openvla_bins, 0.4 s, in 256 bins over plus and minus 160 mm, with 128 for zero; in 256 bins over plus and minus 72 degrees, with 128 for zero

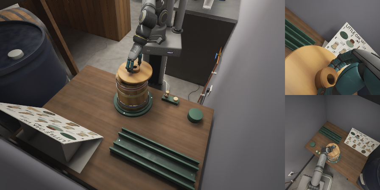R -36 -129 736, -2 63 78, -63 60 -50, 40, tips 12 11 104, 20 63 105, 5 64 106. Base. Camera 1557, 2 -63 -78

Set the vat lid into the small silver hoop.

122 125 132 128 128 128 79 128 128 128 128 128 128 128 128 128 128 128 128
